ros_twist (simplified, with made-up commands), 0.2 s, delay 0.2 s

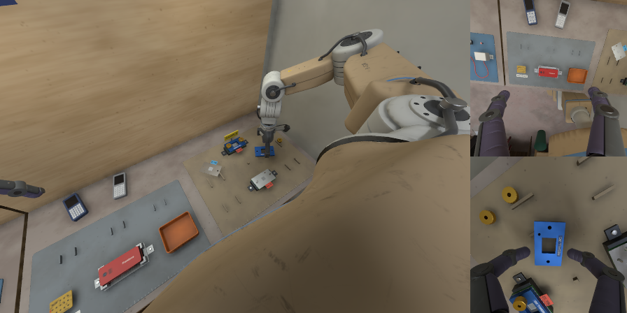R 316 -456 35, -2 -10 -100, -75 66 -5, 57, tips 0 -37 136, 0 37 137. L 358 198 373, 0 0 -100, 0 -100 0, 126, tips 0 75 146, 0 -74 147. Base. Head -42 54. Camera 71 -50 606, 43 -39 -82, -67 -75 0

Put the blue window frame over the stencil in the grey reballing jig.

right_twist: {linear: {x: 0.000, y: -0.003, z: -0.009}, angular: {x: 0.00, y: 0.00, z: 0.00}}
right_gripper: {position: 0.057}
right_thumb: {thumb_x: 0.000, thumb_y: 0.000, thumb_z: 0.000}
right_index: {index_x: 0.000, index_y: 0.000, index_z: 0.000}
left_twist: {linear: {x: 0.000, y: 0.000, z: 0.000}, angular: {x: 0.00, y: 0.00, z: 0.00}}
left_gripper: {position: 0.126}
left_thumb: {thumb_x: 0.000, thumb_y: 0.000, thumb_z: 0.000}
left_index: {index_x: 0.000, index_y: 0.000, index_z: 0.000}
cmd_vel: {linear: {x: 0.000, y: 0.000}, angular: {z: 0.00}}
head: {pan: 0.00, tilt: 0.00}
